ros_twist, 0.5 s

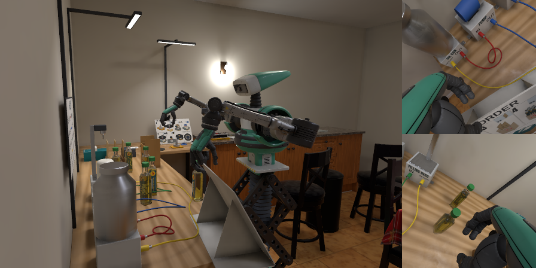R 445 -390 350, 0 1 -100, 100 -4 0, 31, tips 15 24 124, 24 70 125, 6 70 125, -10 40 66, -21 39 60. L 400 428 295, -40 -1 -91, -91 -2 40, 40, tips 15 -19 124, 24 -75 125, 6 -74 125, -10 -40 66, -21 -39 60. Base. Camera 649 1326 547, -24 -96 -15, -97 24 1

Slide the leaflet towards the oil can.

right_twist: {linear: {x: 0.000, y: 0.000, z: 0.000}, angular: {x: 0.00, y: 0.00, z: 0.00}}
right_gripper: {position: 0.031}
right_thumb: {thumb_x: 0.000, thumb_y: 0.000, thumb_z: 0.000}
right_index: {index_x: 0.000, index_y: 0.000, index_z: 0.000}
right_middle: {middle_x: 0.000, middle_y: 0.000, middle_z: 0.000}
right_ring: {ring_x: 0.000, ring_y: 0.000, ring_z: 0.000}
right_little: {little_x: 0.000, little_y: 0.000, little_z: 0.000}
left_twist: {linear: {x: -0.059, y: -0.022, z: -0.073}, angular: {x: 0.00, y: 0.00, z: 0.02}}
left_gripper: {position: 0.040}
left_thumb: {thumb_x: 0.000, thumb_y: 0.000, thumb_z: 0.000}
left_index: {index_x: 0.000, index_y: 0.000, index_z: 0.000}
left_middle: {middle_x: 0.000, middle_y: 0.000, middle_z: 0.000}
left_ring: {ring_x: 0.000, ring_y: 0.000, ring_z: 0.000}
left_little: {little_x: 0.000, little_y: 0.000, little_z: 0.000}
cmd_vel: {linear: {x: 0.000, y: 0.000}, angular: {z: 0.000}}
